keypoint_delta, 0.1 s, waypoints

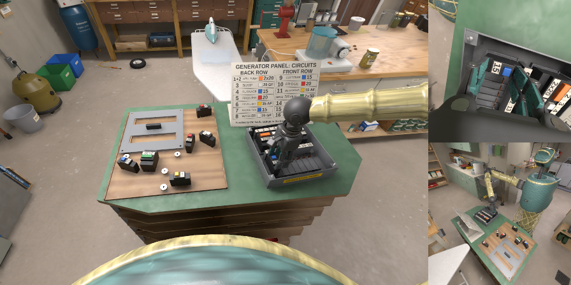R 247 600 458, -2 100 0, -20 -1 98, 54. Base. Head -1 48. Camera 1563, 0 74 67, 100 0 0

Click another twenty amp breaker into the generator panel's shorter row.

R490459513499500501499501501 B500500500 E503498
